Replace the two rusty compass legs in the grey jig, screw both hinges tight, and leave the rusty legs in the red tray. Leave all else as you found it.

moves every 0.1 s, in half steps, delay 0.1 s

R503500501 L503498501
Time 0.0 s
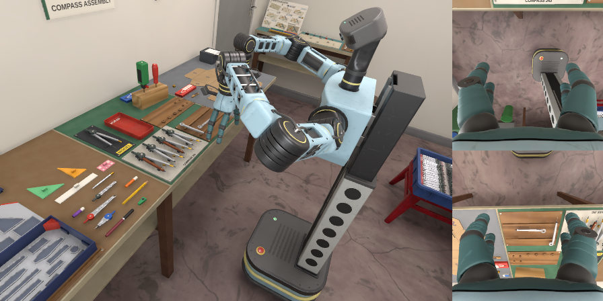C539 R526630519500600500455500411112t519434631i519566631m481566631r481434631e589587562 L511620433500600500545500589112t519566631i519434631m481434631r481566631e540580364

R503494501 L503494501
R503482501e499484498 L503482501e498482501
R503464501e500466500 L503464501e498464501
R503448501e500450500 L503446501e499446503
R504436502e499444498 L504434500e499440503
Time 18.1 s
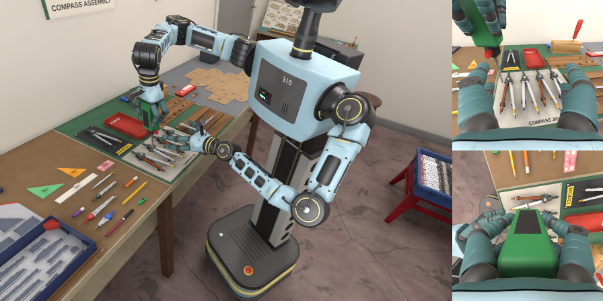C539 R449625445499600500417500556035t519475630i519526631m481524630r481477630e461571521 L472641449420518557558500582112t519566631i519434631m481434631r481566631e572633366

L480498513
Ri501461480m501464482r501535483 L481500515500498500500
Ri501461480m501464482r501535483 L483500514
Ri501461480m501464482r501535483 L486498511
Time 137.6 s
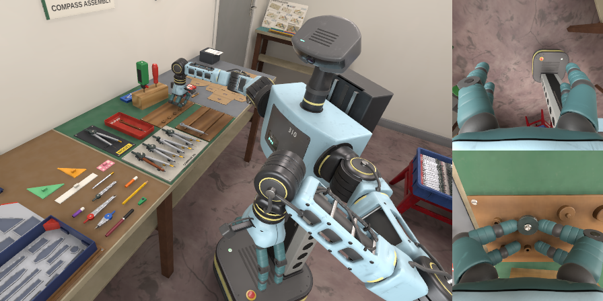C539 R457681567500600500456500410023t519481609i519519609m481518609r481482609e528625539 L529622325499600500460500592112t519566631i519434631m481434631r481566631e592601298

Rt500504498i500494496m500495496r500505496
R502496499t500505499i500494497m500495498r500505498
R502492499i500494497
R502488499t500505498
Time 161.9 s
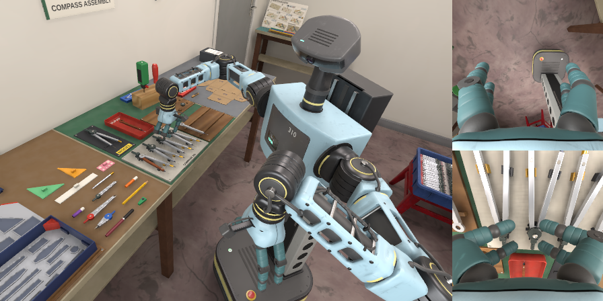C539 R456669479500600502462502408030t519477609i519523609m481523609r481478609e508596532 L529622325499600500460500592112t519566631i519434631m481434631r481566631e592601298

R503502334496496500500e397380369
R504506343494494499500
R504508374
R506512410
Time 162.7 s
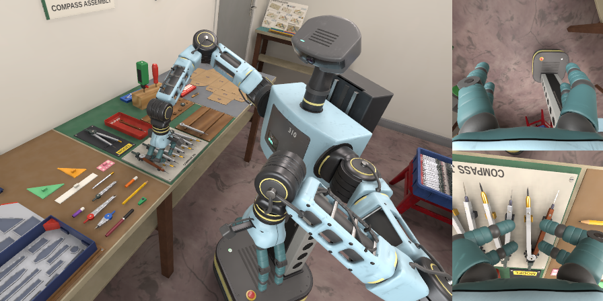C539 R457671447500600501464501407030t519477609i519523609m481523609r481477609e489579505 L529622325499600500460500592112t519566631i519434631m481434631r481566631e593601298

R502500499
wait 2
R501504502t500503500i500498500m500498500r500502500
R501508502500498500500t500505500i500495500m500495500r500505500
R501516502t500505500
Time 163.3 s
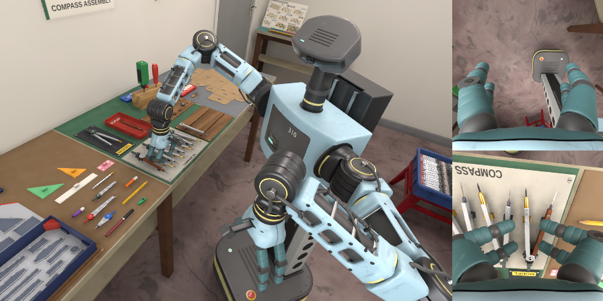C539 R457672447500600500464500407028t519478609i519522609m481522609r481478609e489579505 L529622325499600500460500592112t519566631i519434631m481434631r481566631e593601298

R501520502t500505500i500495500m500495500r500505500
R501524502t500505500i500495500m500495500r500505500
R501524502t500502499i500498499m500498499r500502499
R503522501t500503498i500495498m500495498r500505498
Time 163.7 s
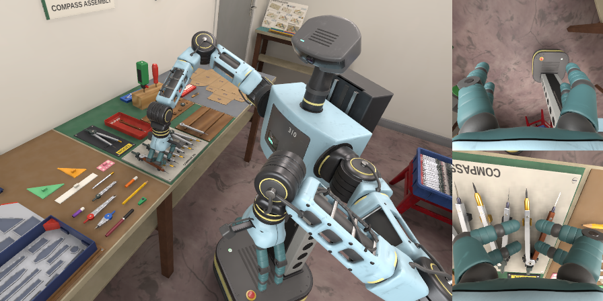C539 R457675447501600500465500406016t519484609i519516609m481517609r481484609e487580504 L529622325499600500460500592112t519566631i519434631m481434631r481566631e593601298

R503518501t500501499i500499499m500499499r500501499
R503512501t500503499i500497498m500496498r500503498
R501508502t500499501i500501501m500501501r500499501
Rt500501500i500498500m500498500r500502500
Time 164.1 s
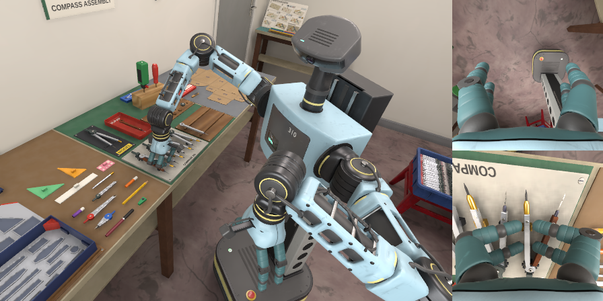C539 R457678447500600500465500406011t519487608i519514607m481514608r481487607e487581503 L529622325499600500460500592112t519566631i519434631m481434631r481566631e593601298

Rt500499501i500501502m500501502r500499502
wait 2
Rt500504500i500495500m500496501r500504500
Ri500495500r500505500
Rt500505500i500495500m500496500
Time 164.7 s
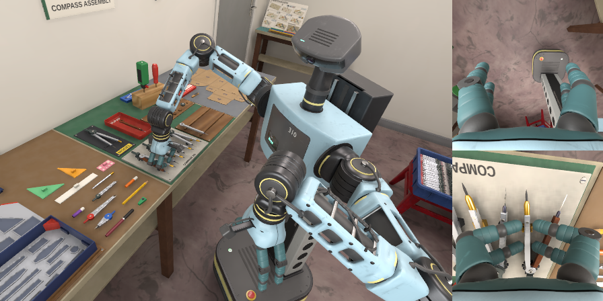C539 R457679447500600500465500406009t519488609i519512609m481512609r481488609e487581503 L529622325499600500460500592112t519566631i519434631m481434631r481566631e593601298

Rt500505500i500495500m500495500
Rt500499500i500499499m500499499r500501499
Rt500501499i500497498m500497498r500503498
Rt500502497i500495495m500495495r500506495
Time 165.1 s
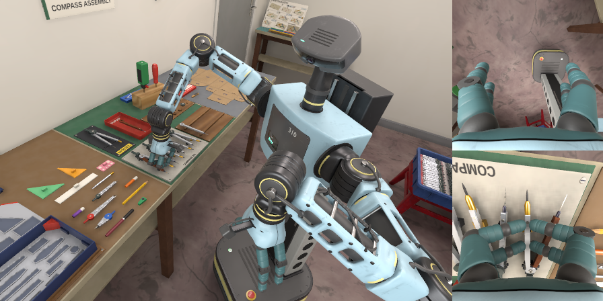C539 R457679447500600500465500406004t519490609i519510610m481510610r481489609e487581503 L529622325499600500460500592112t519566631i519434631m481434631r481566631e593601298

Rt500504497i500494495m500494495r500507495
Ri500495496m500494496r500506496
Rt500501500i500499500m500498500r500502500
hold
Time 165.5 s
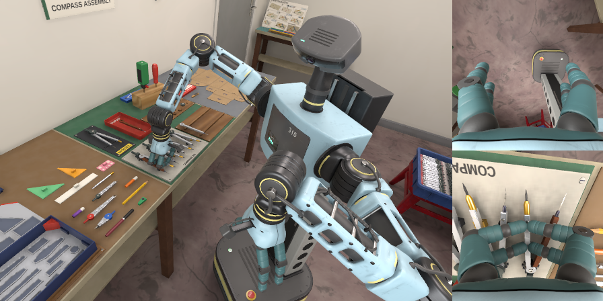C539 R457678447500600500465500406000t519492607i519507607m481508607r481492607e487581503 L529622325499600500460500592112t519566631i519434631m481434631r481566631e593601298

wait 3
Rr500502499
hold
R503502501
R503500501
R503496501
R501490502
R501484502m500499499
R501476502t500502500i500497499m500497498r500504499
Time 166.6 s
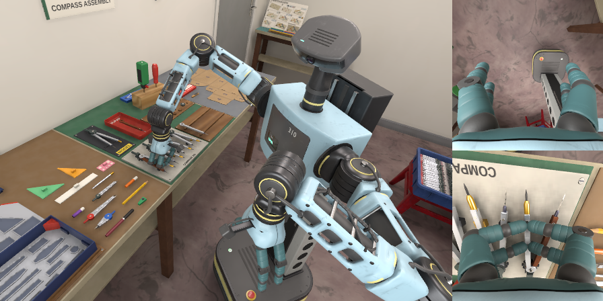C539 R457678447500600500465500406000t519492607i519507607m481508608r481492608e487581504 L529622325499600500460500592112t519566631i519434631m481434631r481566631e593601298

R503472501t500502499i500496498m500496497r500504498
R503472501t500502499m500495497r500505497
R501476502t500503498i500495497
R500484500
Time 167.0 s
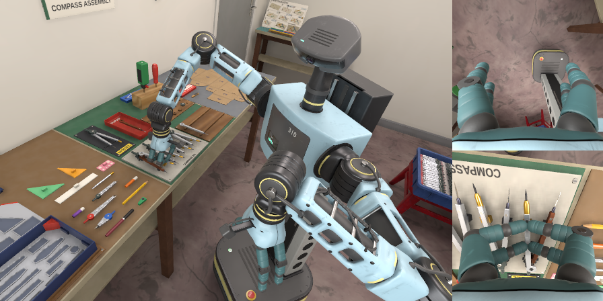C539 R457673447500600500465500406000t519492608i519507608m481508608r481492608e488579505 L529622325499600500460500592112t519566631i519434631m481434631r481566631e593601298

hold
hold
hold
R508496512i500496497
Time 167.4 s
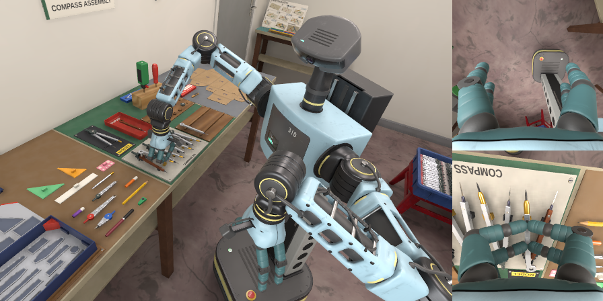C539 R457672447500600500465500406000t519492608i519507608m481508608r481492608e489579505 L529622325499600500460500592112t519566631i519434631m481434631r481566631e593601298

R513494525500502500500
R526490552500504500500t500502499i500496498
R537486576501506502500m500496497
R552486607501506502500i500497498
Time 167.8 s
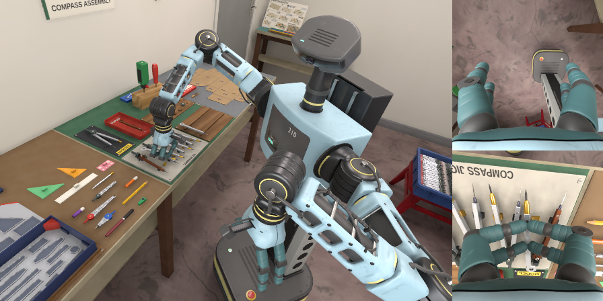C539 R460671454500600500463500407000t519492608i519507608m481508608r481492608e493580513 L529622325499600500460500592112t519566631i519434631m481434631r481566631e593601298

R560488626501508502500r500504497
R558494608e608626628
R550500575501502497500e580566577
R539502553e548476524
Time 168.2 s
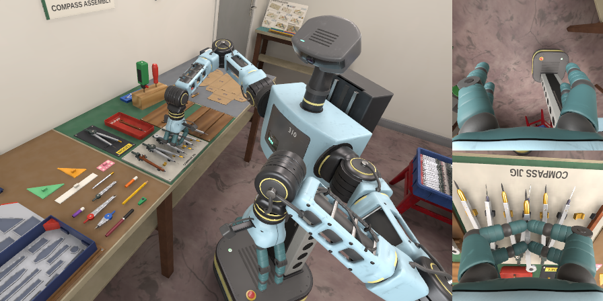C539 R469669472499600499460498408000t519492608i519507608m481508608r481492608e510596534 L529622326499600500460500592112t519566631i519434631m481434631r481566631e592601298

R533500555503502498500e544406502
R531498559
R541498578500504500500
R554498606500506500500
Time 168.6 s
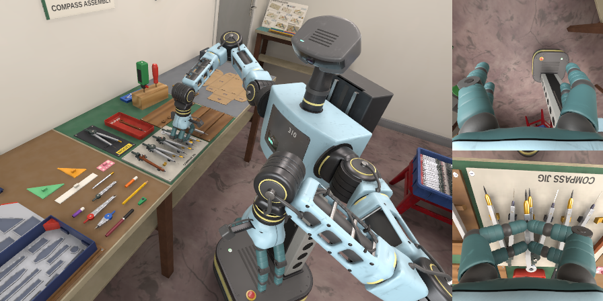C539 R474670481500600500460500409000t519492608i519507608m481508608r481492608e518580533 L529622325499600500460500592112t519566631i519434631m481434631r481566631e593601298

R566498631500508500500
R573498643502508499500
R572502637502508499500
R565506623502506499500
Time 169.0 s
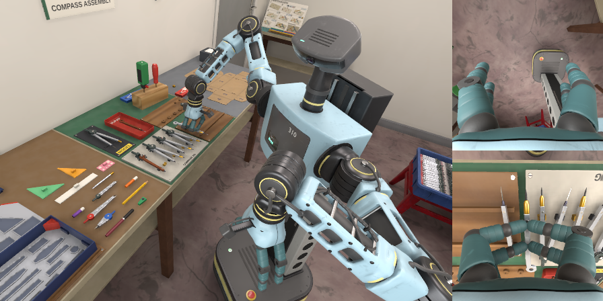C539 R485670503499600499456499410000t519492608i519507608m481508608r481492608e537565531 L529622325499600500460500592112t519566631i519434631m481434631r481566631e592601298

R550512596502506499500
R537518572
R524522544
R514526522
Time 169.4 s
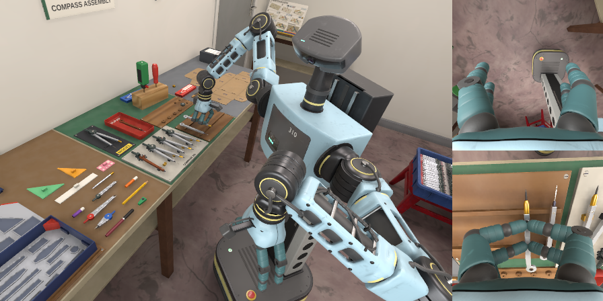C539 R492672517499600499453499412000t519492608i519507608m481508608r481492608e544563530 L529622325499600500460500592112t519566631i519434631m481434631r481566631e592601298

R507524507
R501520502
R501514502t500502498m500497498
R502510499
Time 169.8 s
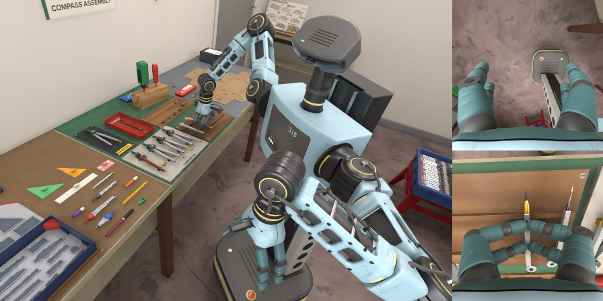C539 R492676518500600500453500412000t519492608i519507608m481508608r481492608e542564531 L529622325499600500460500592112t519566631i519434631m481434631r481566631e592601298

hold
R502502499
hold
hold
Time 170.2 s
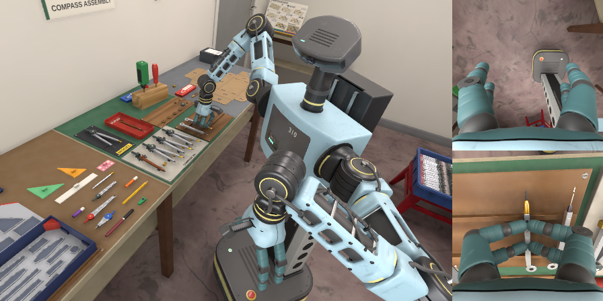C539 R492677518500600500453500412000t519492608i519507608m481508608r481492608e541564531 L529622325499600500460500592112t519566631i519434631m481434631r481566631e592601298

Rt500501499i500498498m500498499r500503498
Rt500501500i500499500m500499500r500501500
Rt500499500i500501500m500501500r500499500
Rt500496500i500504500m500504500r500496500
Rt500495500i500506500m500506500r500494500
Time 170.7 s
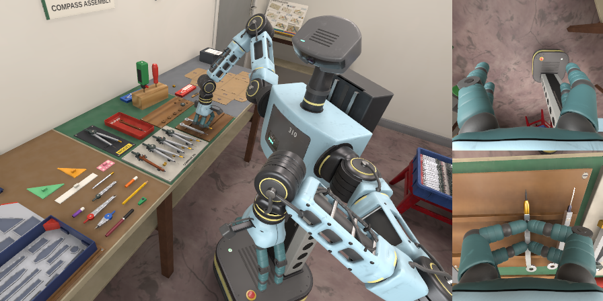C539 R492677518500600500453500412000t519492608i519507608m481508608r481492608e541564531 L529622325499600500460500592112t519566631i519434631m481434631r481566631e592601298

Ri500505500m500505500r500495500
Rt500497500i500504500
Rt500498501i500503501
R503498501m500501501r500499501
